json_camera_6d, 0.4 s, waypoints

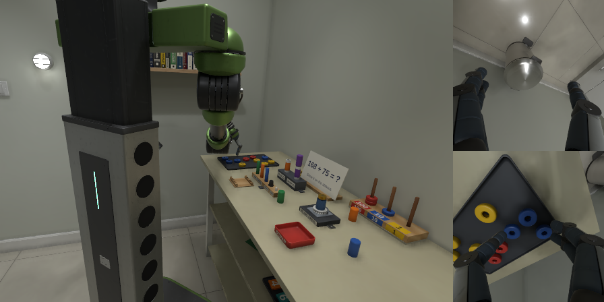R 20 4 1443, -5 88 47, -96 -17 22, 71, tips 0 -45 145, 12 43 147, -12 44 147. L -577 164 1550, -34 90 27, -66 -2 -75, 126, tips 0 75 145, 12 -74 147, -12 -74 147. Base. Camera 1292, 5 -95 -30
{"right": {"position": [0.020, 0.004, 1.443], "rotation": [-0.272, 0.437, -0.857, -0.961, -0.171, 0.217], "gripper": 0.071, "thumb": [0.000, -0.045, 0.145], "index": [0.012, 0.043, 0.147], "middle": [-0.012, 0.044, 0.147]}, "left": {"position": [-0.577, 0.164, 1.550], "rotation": [0.672, 0.440, -0.596, -0.656, -0.020, -0.755], "gripper": 0.126, "thumb": [0.000, 0.075, 0.145], "index": [0.012, -0.074, 0.147], "middle": [-0.012, -0.074, 0.147]}, "base": [0.000, 0.000, 0.000]}

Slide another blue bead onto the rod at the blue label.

{"right": {"position": [0.018, 0.018, 1.450], "rotation": [-0.268, 0.375, -0.887, -0.962, -0.152, 0.227], "gripper": 0.072, "thumb": [0.000, -0.042, 0.145], "index": [0.012, 0.041, 0.147], "middle": [-0.012, 0.042, 0.147]}, "left": {"position": [-0.577, 0.164, 1.550], "rotation": [0.672, 0.440, -0.596, -0.656, -0.021, -0.755], "gripper": 0.126, "thumb": [0.000, 0.075, 0.145], "index": [0.012, -0.074, 0.147], "middle": [-0.012, -0.074, 0.147]}, "base": [0.000, 0.000, 0.000]}
